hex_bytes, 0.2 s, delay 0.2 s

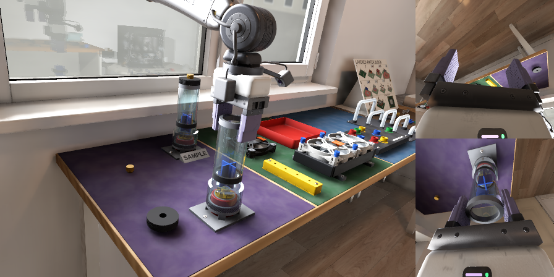R 67 176 526, 0 100 0, 63 0 -77, 58. L 364 77 195, 0 100 0, -100 0 10, 94. Base. Camera 360, 4 36 93, 99 -10 0

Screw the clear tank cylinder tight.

800800800805800D28766800800800800800800000800800800
